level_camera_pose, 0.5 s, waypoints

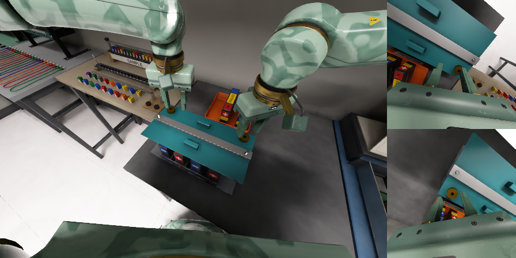R 152 287 212, 0 100 0, -96 0 -29, 42. L -56 277 304, 0 100 0, -98 0 18, 42. Base. Head 4 53. Camera 452, 0 80 60, 100 0 0
R538572303500600500404500471042 L486569326500600500402500518042 B500500500 E500500

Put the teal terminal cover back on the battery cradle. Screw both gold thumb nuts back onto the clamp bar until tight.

R538572303500600500405500469042 L481572332500600500406499465042
